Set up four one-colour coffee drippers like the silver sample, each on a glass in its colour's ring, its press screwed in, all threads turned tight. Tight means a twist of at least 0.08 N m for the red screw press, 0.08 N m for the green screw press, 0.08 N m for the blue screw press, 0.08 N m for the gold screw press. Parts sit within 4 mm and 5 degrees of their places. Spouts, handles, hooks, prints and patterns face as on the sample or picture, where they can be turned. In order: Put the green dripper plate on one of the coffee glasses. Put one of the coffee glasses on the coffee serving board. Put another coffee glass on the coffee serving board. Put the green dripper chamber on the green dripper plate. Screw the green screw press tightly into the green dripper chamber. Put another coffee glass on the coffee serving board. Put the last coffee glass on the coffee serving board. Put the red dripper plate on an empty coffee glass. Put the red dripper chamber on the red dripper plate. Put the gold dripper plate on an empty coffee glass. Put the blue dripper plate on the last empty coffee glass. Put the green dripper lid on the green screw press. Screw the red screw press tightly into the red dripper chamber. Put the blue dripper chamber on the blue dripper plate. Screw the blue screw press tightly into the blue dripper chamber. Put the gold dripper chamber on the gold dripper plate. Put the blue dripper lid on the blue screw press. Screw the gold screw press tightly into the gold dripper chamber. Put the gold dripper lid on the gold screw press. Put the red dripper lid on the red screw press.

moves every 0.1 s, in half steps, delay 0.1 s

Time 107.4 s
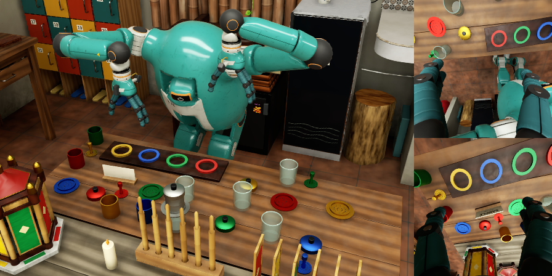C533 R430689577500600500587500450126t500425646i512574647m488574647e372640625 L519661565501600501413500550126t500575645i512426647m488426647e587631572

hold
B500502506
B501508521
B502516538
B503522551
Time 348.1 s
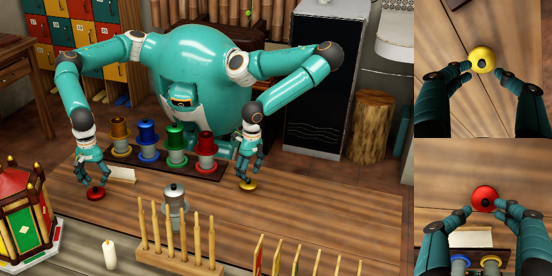C533 R404725533500600499403500524038t500472646i512527646m488527646e379649602 L535725542500600500572500569038t500528645i512473646m488473647e595633570

R499514498t500505500m500495500 L498516507i500505500
R500522500503500500500t500505500i500495500e508506494 L497522505t500495500m500505500
R500524500t500505500i500495500m500495500 L498524501t500496500i500505500m500505500
R500520500500500500500t500505500i500496500m500495500 L500522500t500496500i500505500m500505500
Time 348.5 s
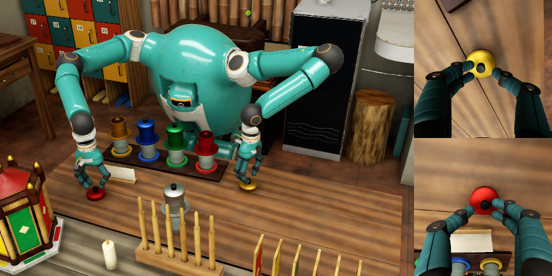C533 R404729533500600501403500524029t500477646i512523646m488523646e379650601 L534729544500600500572500569028t500524645i512478646m488478647e595634569

R498516501t500505500i500495500m500495500 L500516500t500496500i500505500m500505500
Rt500505500i500496500m500495500 Lt500496500i500505500m500505500
R500502500t500505500i500496500m500495500 Lt500496500i500505500m500505500
Rt500505500i500495500m500495500 Lt500501500i500505500m500505500
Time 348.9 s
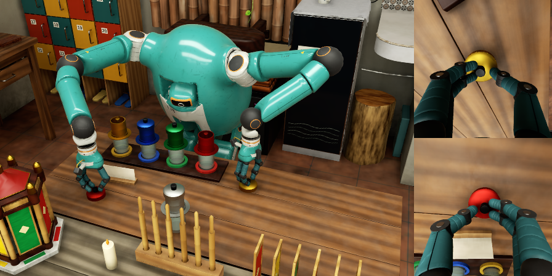C533 R404731533500600500403500524017t500483646i512517646m488517647e380652601 L534731544500600500572500569019t500519645i512484646m488483647e595636567

Rt500505500m500495500 Li500505500m500501500
Rt500505500i500495500m500495500 Lt500498499i500501499m500502499
Rt500500499i500495500m500500499 Lt500492498i500503499m500504498
Rt500504498i500498499m500497499
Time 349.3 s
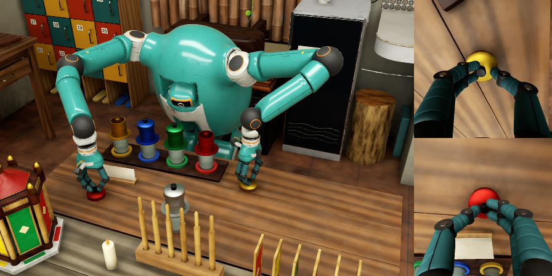C533 R404731533500600500403500524010t500487646i512514647m488514647e380652601 L534731544500600500572500569017t500520645i512487646m488485647e595636567

Rt500509496i500495497m500493497 Li500503499m500504499
Rt500513495i500494497m500491497 Lt500496499i500503499m500504499
Rt500509497i500495498m500493498 Lt500495499i500504499m500505499
Ri500494498m500492497 Lt500494498i500505498
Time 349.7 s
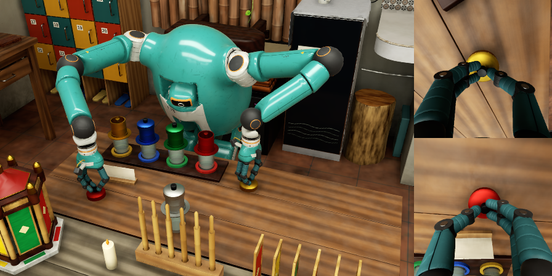C533 R404731533500600500403500524008t500488645i512513646m488513646e380652601 L534731544500600500572500569009t500515644i512488646m488488646e595636567

Lt500493498i500506498m500506499
Rt500509496 Lt500492497i500507498m500506498
Lt500491497m500507498
Rt500510496m500491497 Lt500490496i500508497m500508497
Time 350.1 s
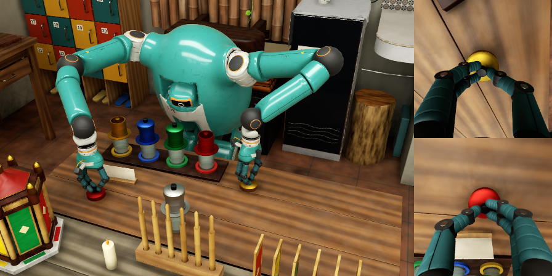C533 R404731533500600500403500524008t500488645i512513646m488513646e380652601 L534731544500600500572500569007t500514644i512489646m488489646e595636567

Ri500493498 Lt500489496i500509497m500509497
hold
Ri500493497
Rt500510495
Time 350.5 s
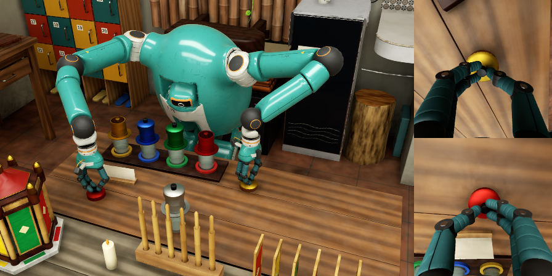C533 R404731533500600500403500524007t500488645i512512646m488513647e380652601 L534731544500600500572500569006t500513645i512490646m488490646e595636567

R500496500t500511495i500492497m500490496
R500480500500498500500 L500496500500498500500
R503462500500496500500 L500490500500496500500
R512440505500494500500i500492497 L500482500500492500500
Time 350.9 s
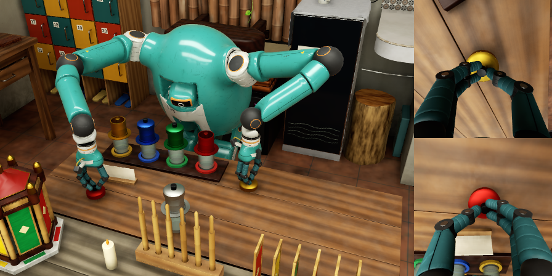C533 R404728533500600500403500523007t500489645i512512646m488513647e380651601 L534731543500600500571500570006t500513645i512490646m488490646e595636567

R525426511500490500500t500511495m500489496 L500478500500490500500
R544418518500488500500e504448507 L502474499500490500500
R559418527500490500500e508444506 L502472499500490500500
R574426532500490500500e513450503 L505472496500490500500
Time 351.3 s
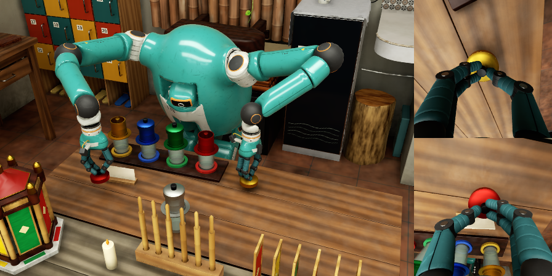C533 R411712535500600500401500516007t500489645i512512646m488513646e379642603 L535726543500600500566500575006t500513645i512490646m488490646e595634570

R583436535500490500500e520458499 L508474494500490500500
R589446538502490499500e523464496 L512476490500490500500
R590450540502490499500e527464495 L514478488500490500500
R589448538501490502500 L515478487500490500500
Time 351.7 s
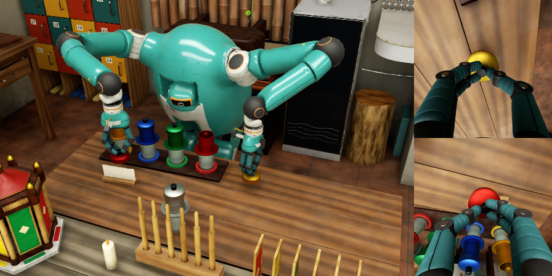C533 R430699543500600500400500509007t500489645i512512646m488513646e383632603 L537720542500600500560500580006t500513645i512490646m488490646e596630573

R589446538501490502500 L517478486500490500500
R592448538500488500500 L518482485500490500500
R590452540502488499500 L517484483500490500500
R593454540502490499500 L517484483500490500500
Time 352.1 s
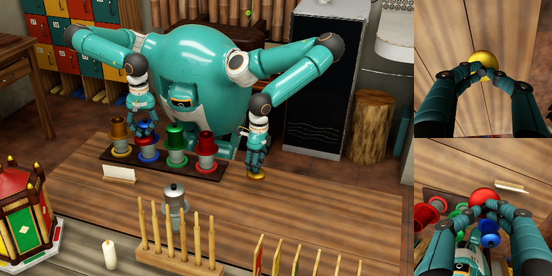C533 R450687552500600500400500500007t500489645i512512646m488513646e391625601 L540716539500600500554500584006t500513645i512490646m488490646e597628577

R594458539500490500500e558466491 L520486483500490500500e505500509
R596468540500490500500e563468492 L522490482500490500500
R597478542500490500500e563476492 L522494482500490500500
R597500542502490499500e567490486 L522496482500490500500
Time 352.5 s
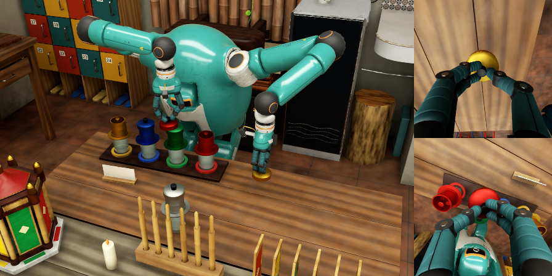C533 R471679560500600500400500493007t500489645i512512646m488513646e404618599 L544713535500600500547500588006t500513645i512490646m488490646e598627579

R599516540502490499500 L520496481500490500500
R588528536500490500500 L519498482500488500500m500510496
R575530531499490498500 L518498485500488500500
R556530524499490498500 L514498488499490498500
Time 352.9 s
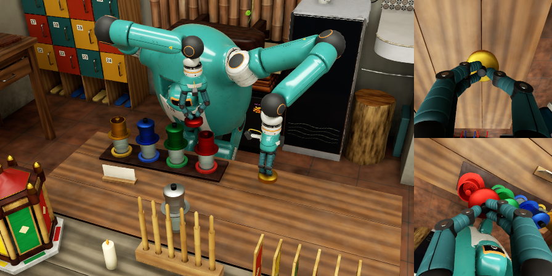C533 R491683569499600500401499485007t500489645i512512646m488513646e419617596 L549713531500600500540500592006t500513645i512490646m488490646e598627579

R537528516500490500500 L509500492499492498500
R516516507 L506500495500494500500
hold
R500500500500500497500
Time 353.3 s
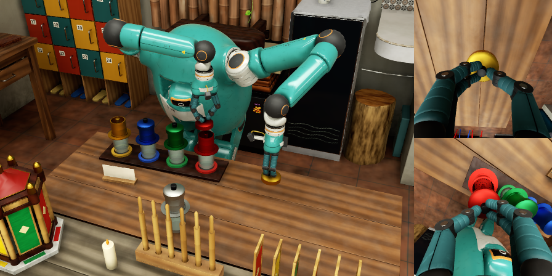C533 R498687572499600500402499480007t500489645i512512646m488513646e426619594 L551713529500600500535500594006t500513645i512490646m488490646e598627580

hold
hold
R503510487
R505520478498500501500
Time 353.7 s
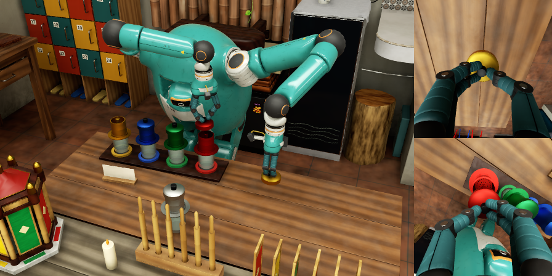C533 R498687572501600500402501480007t500489645i512512646m488513646e426619594 L551713529500600500535500594006t500513645i512490646m488490646e598627580

R506522476
R505516481
R501510489
R500510497
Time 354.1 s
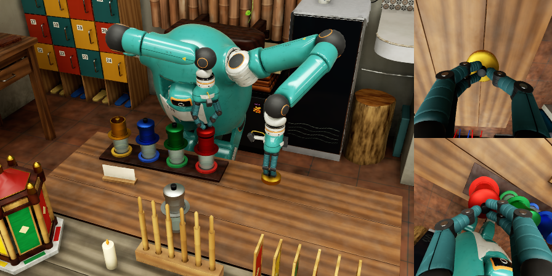C533 R499692567500600500402500480007t500489645i512512646m488513646e428623592 L551713529500600500535500594006t500513645i512490646m488490646e598627580

R502510499
R500512500
R497510500
R497508500
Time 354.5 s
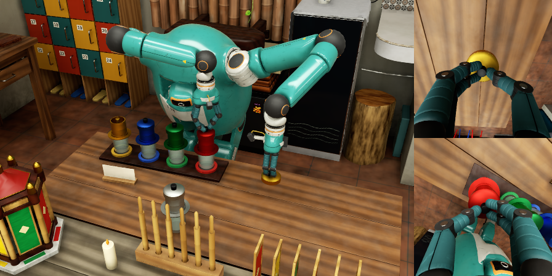C533 R499694567500600500402500480007t500489645i512512646m488513646e429624592 L551713529500600500535500594006t500513645i512490646m488490646e598627580

hold
hold
hold
R500500500t500505498i500496498m500495498
R500498500t500499500i500499500m500499500
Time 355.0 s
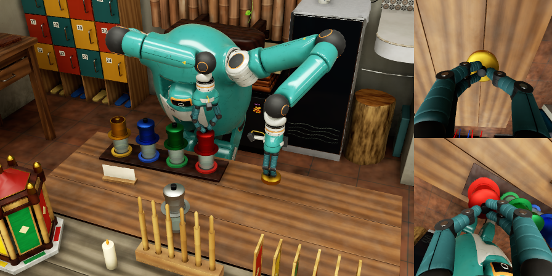C533 R499695567500600500402500480007t500489645i512512646m488512646e428624592 L551713529500600500535500594006t500513645i512490646m488490646e598627580

R500496500t500499500i500502500m500502500
Rt500498500i500503500m500503500
R500498500t500497500i500504500m500504500
Rt500497500i500504500m500504500
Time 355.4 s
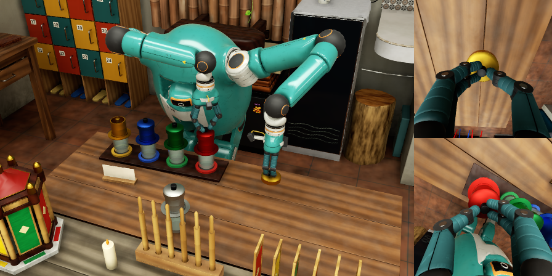C533 R499694567500600500402500480012t500486645i512515646m488515647e428624592 L551713529500600500535500594006t500513645i512490646m488490646e598627580

Rt500497500m500502500
Rt500497500i500501500
R500498500t500495500i500503500m500503500 L496498501
R498482501t500488500i500511500m500511500 L485490507
R494466499t500485500i500515500m500515500 L471480511
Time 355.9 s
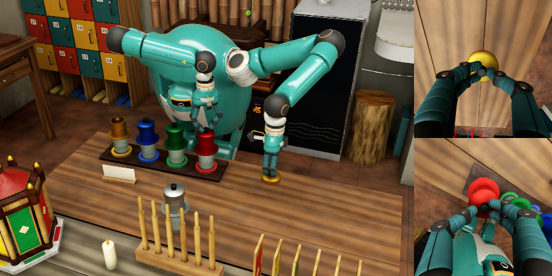C533 R499694567500600500402500480020t500481646i512518646m488518647e428624592 L550712529500600500535500594006t500513645i512490646m488490646e598627580

R475460498t500488500e479474512 L453468518
R449464495 L438458526
R423476491 L425450529
R406490490 L418446532
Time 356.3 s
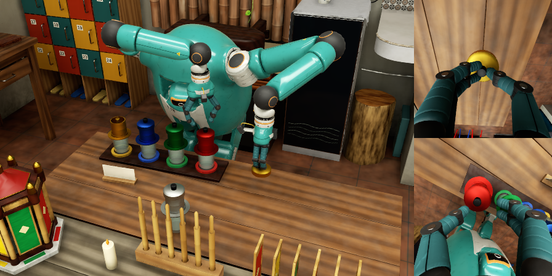C533 R493686566500600499402500480048t500467646i512532646m488532647e423619594 L541706533500600500535500594006t500513645i512490646m488490646e597628578

R400500489501500502500 L416446533
R400504489 L416444533501500502500
R402506488 L414444535
R402508488e422508528 L413446533
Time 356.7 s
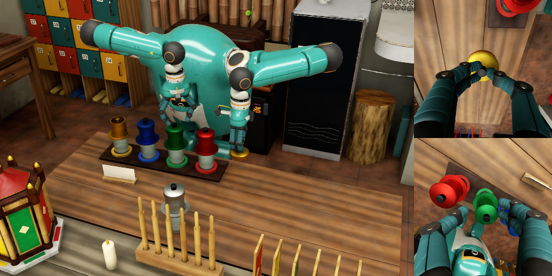C533 R472685564500600500402500480050t500466646i512533646m488533647e404620597 L523694540500600500535500594006t500513645i512490646m488490646e593634566

R402512488e427508532 L412448534e423530411
R402514488e430514532 L413452536
R403518490e434516534 L411462543
R403520490 L408476545
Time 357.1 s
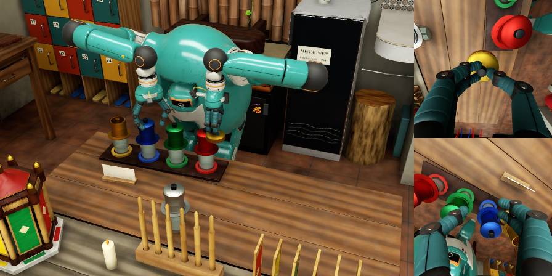C533 R450688561500600500402500480050t500466646i512533646m488533647e388623604 L504682548500600499535501594006t500513645i512490646m488490646e577640547

R403520490 L406482550503500500500
R403522490 L406486552e386484462
R404524488 L407490554e390464480
R404524488 L409492553e390470487
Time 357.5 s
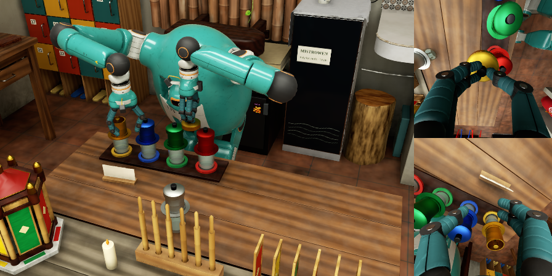C533 R429692559500600500402500480050t500466646i512533646m488533647e375627612 L484678558500600500535500594006t500513645i512490646m488490646e551640535

R404526488 L409496553
R404526488 L407502551
R404528488500500500500 L407506551
R404526488 L407504554
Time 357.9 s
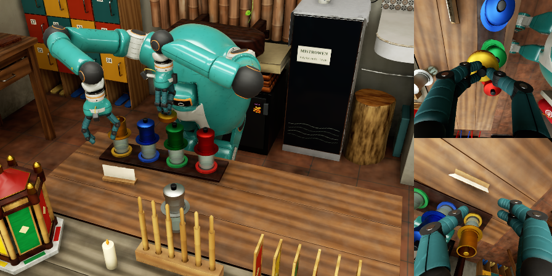C533 R407698557500600500402500479050t500466646i512533646m488533647e366632619 L464677570501600500535500594006t500513645i512490646m488490646e526636533

R406528490 L407504554e395488527
R406530490 L409506553e403486534
R406530487 L407508551
R407528489 L410512551
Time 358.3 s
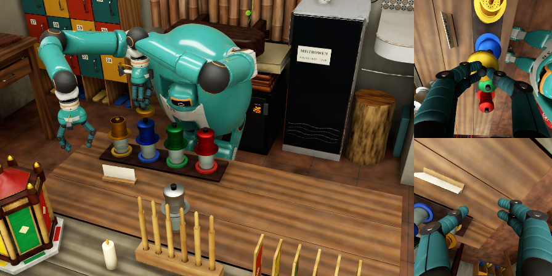C533 R386704555500600500402500479050t500466646i512533646m488533647e360637625 L443678581501600500535500594006t500513645i512490646m488490646e502634539

R416526489e491514508 L421522545
R427524490e497512505 L434532537
R441518492e497512500 L454534526
R458512493 L470528517
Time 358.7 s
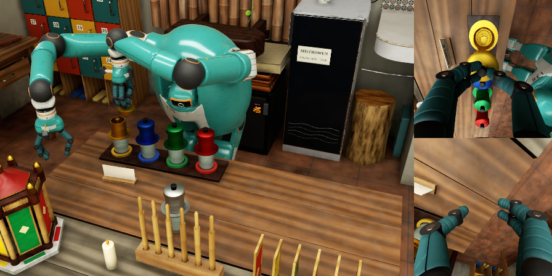C533 R368710553500600500402500479050t500466646i512533646m488533647e358642627 L426683591501600500535500594006t500513645i512490646m488490646e485636548

R480510498 L485520507
R494500499
hold
hold
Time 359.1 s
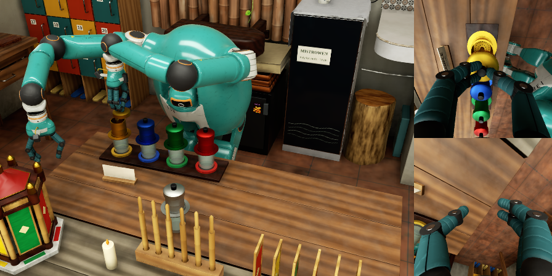C533 R362712552500600500402500479050t500466646i512533646m488533647e358643627 L421687594500600500535500594006t500513645i512490646m488490646e481638550

L490514503
L480528507
L478526505
L483516504
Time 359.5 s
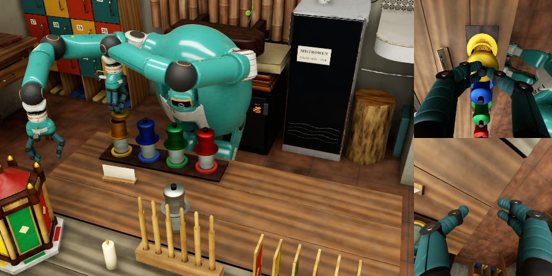C533 R362712552499600500402499479050t500466646i512533646m488533647e358643627 L419690594500600500535500594006t500513645i512490646m488490646e479639551

L491510502
L497510503
L498512501
L500512500
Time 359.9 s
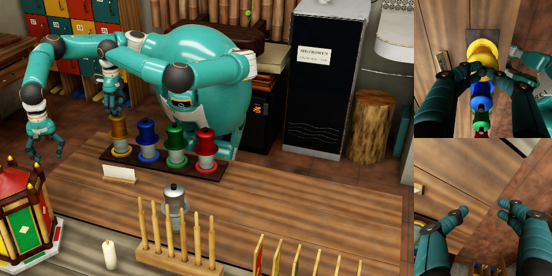C533 R362712552499600500402499479050t500466646i512533646m488533647e358643627 L417693595500600500535500594006t500513645i512490646m488490646e478641552

L500510497
L500506497i500507497m500511495
L499504498
hold
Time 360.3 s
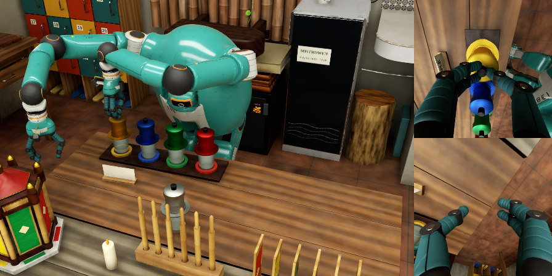C533 R362712552499600500402499479050t500466646i512533646m488533647e358643627 L417695595500600500535500594006t500513645i512490646m488490646e478642552

hold
L500500500t500492497i500505498m500507497
L500498500t500497499i500502499m500503499
Lt500501500i500499500m500499500
L500496500t500502500i500498500m500498500
Lt500503500i500497500m500497500
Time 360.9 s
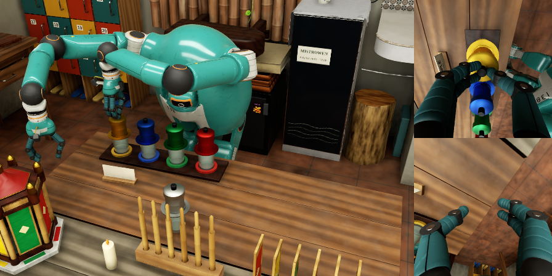C533 R362712552499600500402499479050t500466646i512533646m488533647e358643627 L417695595500600500535500594009t500515645i512489646m488489646e478642552

Lt500504500i500496500m500496500
hold
Lt500501500i500496500m500497500
L500498500t500502500i500494500m500495500
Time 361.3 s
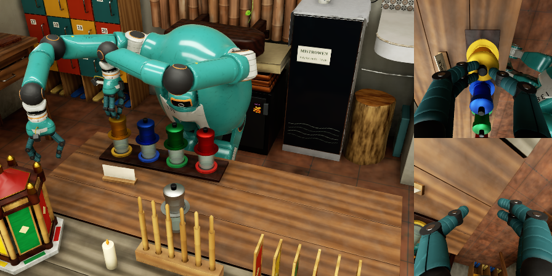C533 R362712552499600500402499479050t500466646i512533646m488533647e358643627 L417695595500600500535500594016t500519645i512485646m488485646e478642552

L502480499t500511500i500487500m500487500
L503460497t500515500i500484500m500484500
L511440494m500487500
L523428486t500507500
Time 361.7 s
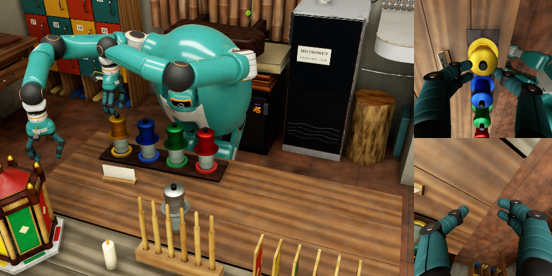C533 R362712552499600500402499479050t500466646i512533646m488533647e358643627 L417689594500600500535500594040t500530645i512472647m488472646e478640552

L533426477
L539432472
L536446475m500499500e538464486
L527462483e532466492
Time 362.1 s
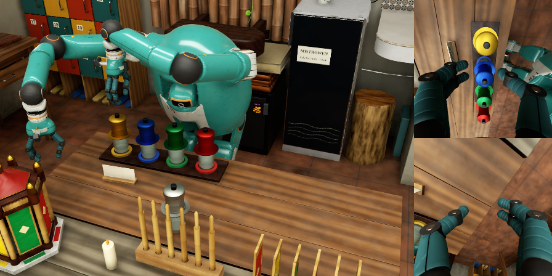C533 R362712552499600500402499479050t500466646i512533646m488533647e358643627 L424673589499600500535500594049t500534645i512467646m488468646e484632550

L514480491e520478496
R500502500
L500502500
hold
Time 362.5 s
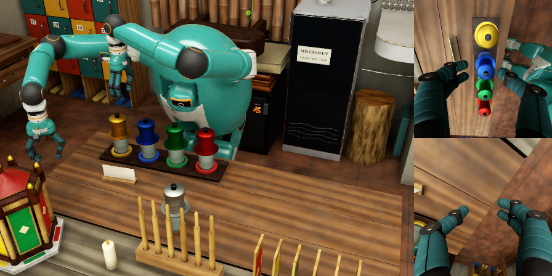C533 R362712552499600500402499479050t500466646i512533646m488533647e358643627 L427670587500600500535500594049t500534645i512467646m488467646e489627549

hold
hold
hold
hold
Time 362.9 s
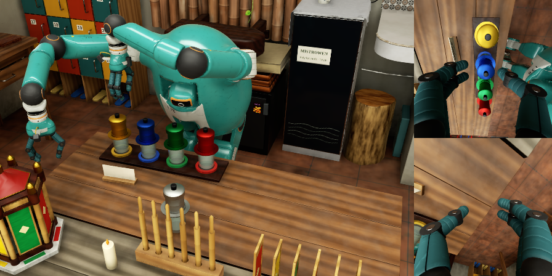C533 R362712552499600500402499479050t500466646i512533646m488533647e358643627 L427670587500600500535500594049t500534645i512467646m488467646e489627549

hold
hold
hold
hold
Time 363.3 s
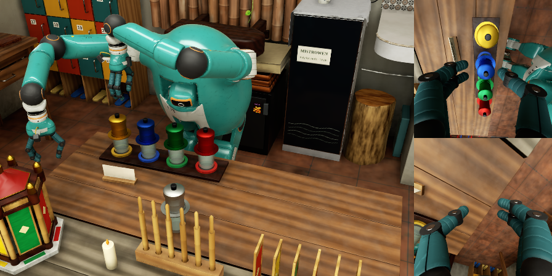C533 R362712552499600500402499479050t500466646i512533646m488533647e358643627 L427670587500600500535500594049t500534645i512467646m488467646e489627549

done
